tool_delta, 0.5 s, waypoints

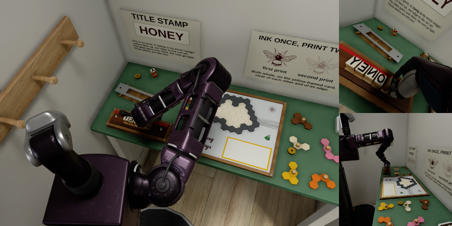R -175 927 562, -21 98 -5, 37 13 92, 13, tips 13 20 105, 12 55 106, 5 37 56, -8 34 50, -18 34 45. Base. Camera 980, -9 84 54, 99 10 0

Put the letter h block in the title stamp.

R498503506497496499487t500509498i501491498m500500501r500499501l500500500
